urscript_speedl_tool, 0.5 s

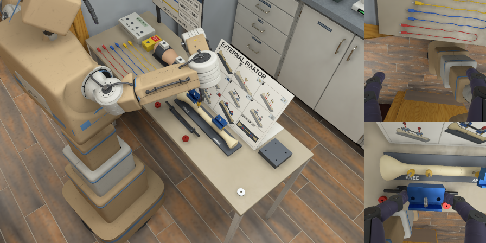R 51 1058 884, 0 100 0, 61 1 -79, 50, tips 0 -33 146, 0 33 147. L -434 889 1213, 0 100 0, 73 0 -69, 126, tips 0 75 146, 0 -74 147. Base. Camera 1215, 0 82 57, 100 0 0

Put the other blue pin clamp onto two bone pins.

speedl(in_tool([0.012, -0.024, -0.001, 0.00, 0.00, 0.00]), a=5) # right
rq_move(185) # right
set_thumb([0.000, 0.000, 0.000]) # right
set_index([0.000, 0.000, 0.000]) # right
speedl(in_tool([0.000, 0.000, 0.000, 0.00, 0.00, 0.00]), a=5) # left
rq_move(0) # left
set_thumb([0.000, 0.000, 0.000]) # left
set_index([0.000, 0.000, 0.000]) # left
set_base([0.000, 0.000, 0.000])
